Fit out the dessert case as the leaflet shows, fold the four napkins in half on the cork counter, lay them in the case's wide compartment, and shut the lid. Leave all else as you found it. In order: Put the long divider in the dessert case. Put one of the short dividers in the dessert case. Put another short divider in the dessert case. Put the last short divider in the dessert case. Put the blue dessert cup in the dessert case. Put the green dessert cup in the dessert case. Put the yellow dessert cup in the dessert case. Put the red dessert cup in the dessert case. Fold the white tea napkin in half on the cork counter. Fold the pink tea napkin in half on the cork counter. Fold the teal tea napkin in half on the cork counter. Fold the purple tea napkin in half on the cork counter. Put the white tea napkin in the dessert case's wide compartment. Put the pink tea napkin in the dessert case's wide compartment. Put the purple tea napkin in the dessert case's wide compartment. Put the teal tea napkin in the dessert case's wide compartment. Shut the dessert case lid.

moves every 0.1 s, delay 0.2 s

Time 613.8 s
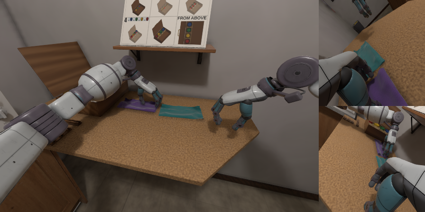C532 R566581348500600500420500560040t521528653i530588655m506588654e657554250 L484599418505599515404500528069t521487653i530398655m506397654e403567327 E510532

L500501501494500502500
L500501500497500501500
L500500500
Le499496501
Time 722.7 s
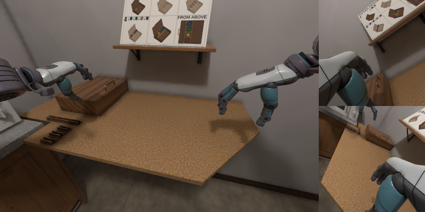C532 R566561334500600500420500560090t521503653i530613655m506613654e661546244 L420553371508582557488558419089t521497653i530387655m506387654e327541242 E510532

hold
hold
hold
hold
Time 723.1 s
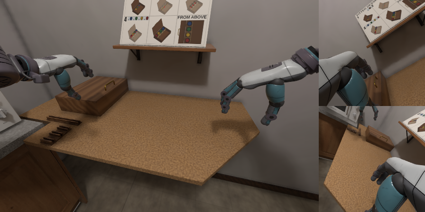C532 R566558332500600500420500560090t521503653i530613655m506613654e661545243 L423548368508585553486553416090t521497653i530387655m506387654e327540244 E510532

hold
hold
hold
hold
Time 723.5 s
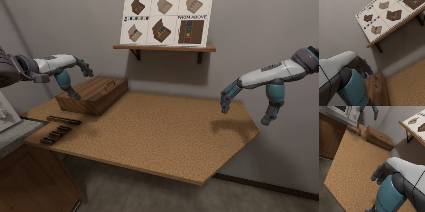C532 R566558332500600500420500560090t521503653i530613655m506613654e661545243 L423548368508585553486553416090t521497653i530387655m506387654e327540244 E510532

hold
hold
hold
hold
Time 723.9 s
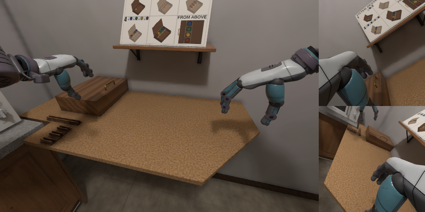C532 R566558332500600500420500560090t521503653i530613655m506613654e661545243 L423548368508585553486553416090t521497653i530387655m506387654e327540244 E510532

done
